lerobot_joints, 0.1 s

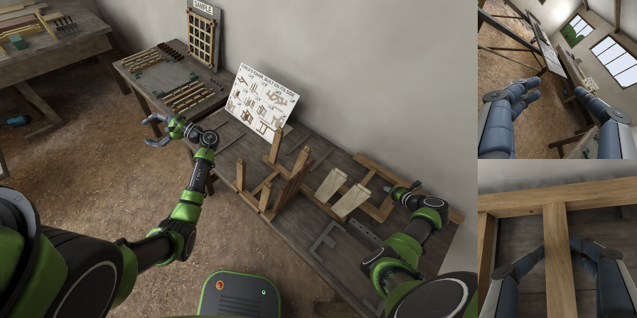R joints 48 24 59 50 -66 54, 579 -637 858, 45 -36 -82, -63 -78 0, 30, tips 0 -23 144, 12 23 146, -12 24 146. L joints -4 15 87 -106 -73 -146, 567 416 1143, -18 97 -16, 69 24 68, 51, tips 0 35 145, 12 -34 146, -12 -34 146. Torso joints 705. Base. Head 8 55. Camera 107 6 1700, 56 8 -82, 14 -99 0
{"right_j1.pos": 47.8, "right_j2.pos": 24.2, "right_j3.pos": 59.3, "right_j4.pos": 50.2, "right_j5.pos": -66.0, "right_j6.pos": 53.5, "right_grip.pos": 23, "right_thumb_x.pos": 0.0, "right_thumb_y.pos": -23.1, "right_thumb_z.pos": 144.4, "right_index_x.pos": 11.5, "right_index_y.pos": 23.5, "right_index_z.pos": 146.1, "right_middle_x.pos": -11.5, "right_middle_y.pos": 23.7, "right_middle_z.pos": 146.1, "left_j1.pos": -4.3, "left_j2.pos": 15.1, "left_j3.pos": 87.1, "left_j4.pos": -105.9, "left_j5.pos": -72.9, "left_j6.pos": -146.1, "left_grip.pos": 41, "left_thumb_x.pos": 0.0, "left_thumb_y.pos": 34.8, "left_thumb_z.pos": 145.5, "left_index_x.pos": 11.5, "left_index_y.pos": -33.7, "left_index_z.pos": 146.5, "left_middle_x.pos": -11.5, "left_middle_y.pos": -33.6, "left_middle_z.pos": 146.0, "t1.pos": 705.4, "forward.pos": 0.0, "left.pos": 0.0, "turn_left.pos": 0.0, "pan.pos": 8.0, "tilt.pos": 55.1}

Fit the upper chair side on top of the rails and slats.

{"right_j1.pos": 44.3, "right_j2.pos": 18.1, "right_j3.pos": 75.8, "right_j4.pos": 47.5, "right_j5.pos": -68.7, "right_j6.pos": 63.4, "right_grip.pos": 12, "right_thumb_x.pos": 0.0, "right_thumb_y.pos": 6.2, "right_thumb_z.pos": 130.9, "right_index_x.pos": 11.5, "right_index_y.pos": -0.7, "right_index_z.pos": 136.8, "right_middle_x.pos": -11.5, "right_middle_y.pos": -0.2, "right_middle_z.pos": 137.4, "left_j1.pos": -4.3, "left_j2.pos": 15.0, "left_j3.pos": 87.1, "left_j4.pos": -105.9, "left_j5.pos": -72.8, "left_j6.pos": -146.0, "left_grip.pos": 41, "left_thumb_x.pos": 0.0, "left_thumb_y.pos": 34.8, "left_thumb_z.pos": 145.5, "left_index_x.pos": 11.5, "left_index_y.pos": -34.0, "left_index_z.pos": 146.5, "left_middle_x.pos": -11.5, "left_middle_y.pos": -33.9, "left_middle_z.pos": 146.0, "t1.pos": 705.6, "forward.pos": 0.0, "left.pos": 0.0, "turn_left.pos": 0.0, "pan.pos": 7.9, "tilt.pos": 55.1}
